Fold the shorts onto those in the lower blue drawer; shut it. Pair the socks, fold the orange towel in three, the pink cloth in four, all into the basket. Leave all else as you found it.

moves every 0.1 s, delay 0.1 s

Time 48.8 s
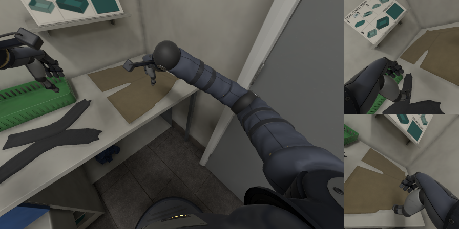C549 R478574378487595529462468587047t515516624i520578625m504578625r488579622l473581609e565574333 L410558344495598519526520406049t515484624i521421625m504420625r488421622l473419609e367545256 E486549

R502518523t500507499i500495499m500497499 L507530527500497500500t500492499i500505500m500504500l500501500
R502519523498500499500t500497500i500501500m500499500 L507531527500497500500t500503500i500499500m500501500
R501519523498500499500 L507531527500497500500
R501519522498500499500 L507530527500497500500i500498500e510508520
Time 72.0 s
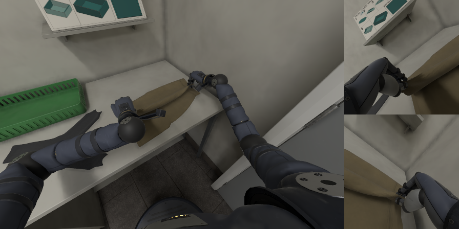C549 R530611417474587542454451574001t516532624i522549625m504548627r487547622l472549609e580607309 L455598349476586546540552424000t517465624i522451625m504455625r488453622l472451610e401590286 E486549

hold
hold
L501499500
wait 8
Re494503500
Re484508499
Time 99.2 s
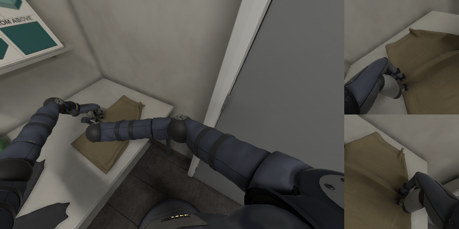C548 R437641348489599510550496586003t515532623i522549625m505551623r488549622l473549610e509585316 L395640373514599497450504413005t518471624i521450625m503452625r487452622l472451609e391587280 E486549

Rm500492497
R500506500
hold
R500506501r500498499
Rm500492496
hold
L499506500
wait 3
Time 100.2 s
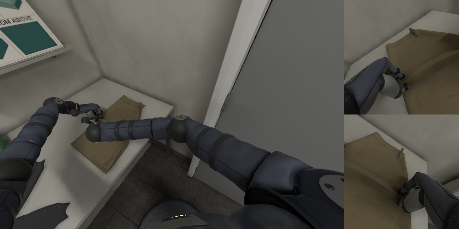C548 R437641348489599510550496586003t515532623i522549625m504551623r487549622l473549610e509585316 L395640373514599497450504413005t519470624i521450626m505451625r487453622l472451609e391587280 E486549

hold
hold
R500507501
hold
R500506500
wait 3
R500505501 L500505500
R500502501e501498499 L500502500e501498500
R500497500e501493499 L499497500e501492500
R500490500e501488499 L500490500e501487500
R501483500e501483500 L500483499m500512493e500482500
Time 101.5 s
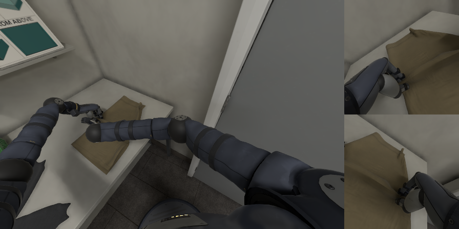C549 R437642348490599510550497586003t515532623i522549625m504551623r487549622l473549610e510584315 L395641373514599496450503413004t519470624i521450626m505451626r487453622l472451609e391586279 E486549

R501478500t505538482e501479501 L501478499e500479500
R501475500e501477501 L500475500t502460481e499478500
R500475500e500478501 L500475500e499478500
R500477500m500491496e500478501 L500476500e499478500
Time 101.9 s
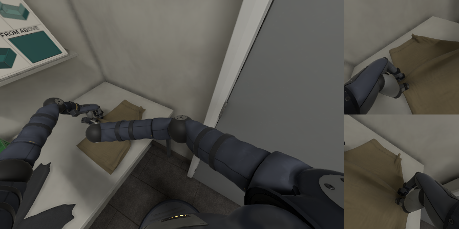C549 R437641348490599510550497586003t515533624i522550625m504551624r487549622l473549610e510584316 L395640373514599496450503413004t519469624i521450626m507451626r487453622l472451609e391586279 E486549

R500479499e500479500 L500478500e500479500
R500479500m501491496e500480500 L500479500e500479500
R500481500e500481500 L500481499e500480500
R500480500e500480500 L500480500e500480500
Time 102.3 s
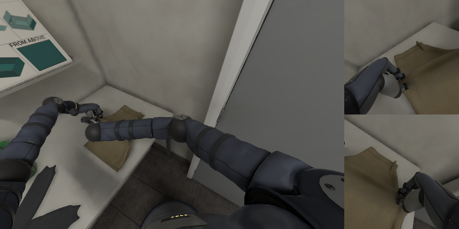C549 R437640348490599510550497586003t515532624i522550625m504550624r487548622l473549610e510585316 L395640373514599496450503413004t519469624i522449626m507451626r487453622l472451609e390587279 E486549

R500481499e500480500 L501480500e501480500
R500479499e500480500 L501479500e501480500
R501480500e501480500 L500480499e500480500
R501479500e501480500 L500479500e500479500
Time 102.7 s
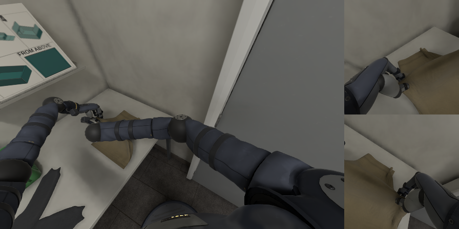C549 R437640348490599510550497586003t515532624i522550625m504551624r487548622l473549610e510584315 L395640373514599496450503413004t519469624i522449626m507451626r487453622l472451609e391586279 E486549

R500480500e500480500 L500480500e500479501
R500480500e500480500 L501480500e500480500
R500481500e500480500 L500481499e500481500
R501480500e501480500 L500480499e500480500
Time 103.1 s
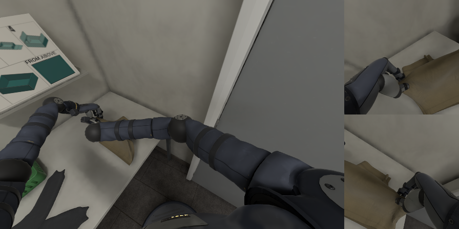C549 R437641348490599510550497586003t515532624i522550625m504551624r487548622l473549610e510585315 L395640373514599496450503413004t519469624i522449626m507451626r487453622l472451609e391587279 E486549

R500478499e501479500 L500478500e500479500
R500479499e500480500 L500478500e500479501
R500481499e500481500 L501480500e500480500
R501481500e501481500 L501480500e500481500
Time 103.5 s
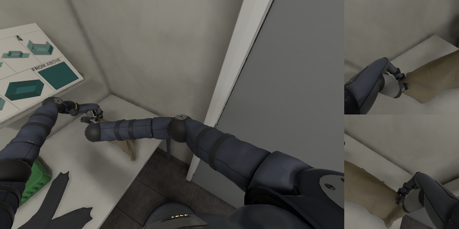C549 R437640348490599510550497586003t515532624i522550625m504551624r487548622l473549610e510584315 L395640373514599496450503413004t519469624i522449626m507451626r487453622l472451609e390586279 E486549

R501480500e501480500 L500480500e501481500
R500479500e500480500 L500480499e501480500
R500480499e500480500 L501480499e500479500
R500482499e500480500 L500482499e501480501
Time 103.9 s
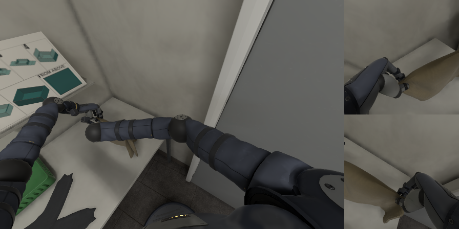C549 R437641348490599510550497586003t515533624i522550625m504551624r487548622l473549610e510584315 L395640373514599496450503413004t519469624i522449626m507451626r487453622l472451609e391586279 E486549

R501486500e500482499 L500485500e502482501
R501491500e500489499 L501490500e502487501
R500495500
R500498500
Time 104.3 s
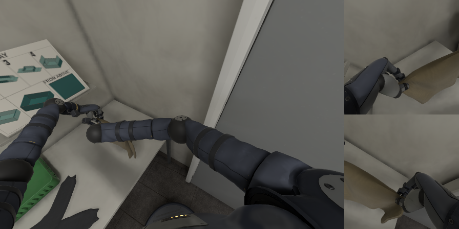C549 R437643348490599510550497586003t515533624i522550625m504551624r487548622l473549610e509586315 L395642373514599496450503413004t519469624i522449626m507451626r487453622l472451609e391587279 E486549

hold
hold
hold
hold
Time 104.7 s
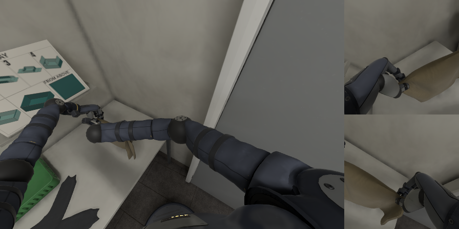C549 R437642348490599510550497586003t515533624i522550625m504551624r487548622l473549610e510586315 L395642373514599496450503413004t519469624i522449626m507451626r487453622l472451609e391587279 E486549

hold
hold
hold
hold
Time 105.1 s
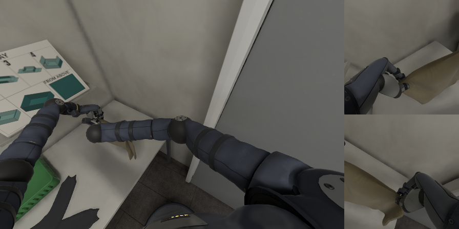C549 R437642348490599510550497586003t515533624i522550625m504551624r487548622l473549610e509586315 L395642373514599496450503413004t519469624i522449626m507451626r487453622l472451609e391587279 E486549

hold
hold
hold
hold
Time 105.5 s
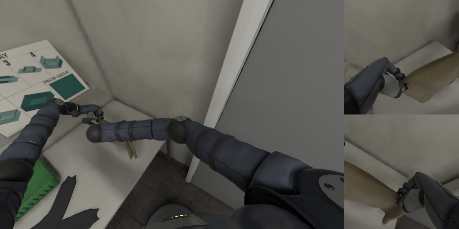C549 R437642348490599510550497586003t515533624i522550625m504551624r487548622l473549610e509586315 L395642373514599496450503413004t519469624i522449626m507451626r487453622l472451609e391587279 E486549

B499500501
B491500505
B478500512
B465499520
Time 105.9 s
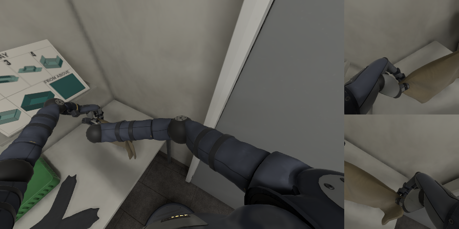C549 R438643347490599509550497586003t515533624i522550625m504551624r487548622l473549610e510585311 L395643372514599495450503413004t519469624i522449626m507451626r487453622l472451609e392587274 E486549

L500494491 B454499527
R501495489 B446498531
B442498533
B442498532
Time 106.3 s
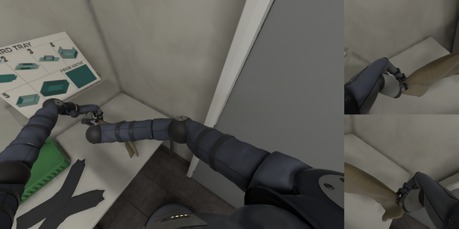C549 R438642346490599510550497586003t516533624i522550626m504550624r487548622l473549610e511586313 L395642370514599496450503413004t519469624i522449626m507451626r487453622l472451609e391588275 E486549

B445499529
B454499525
B466499520
B479500513
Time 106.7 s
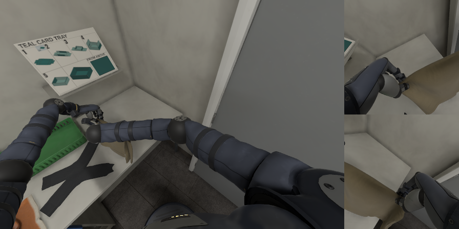C548 R437642349489599511550496586003t516533624i522550626m504550624r487548622l473549610e508586316 L394641373514599497450504413004t519469624i522449626m507451626r487453622l472451609e390588279 E486549

L499502504 B490500504
B490500500
B478500500
B463500500
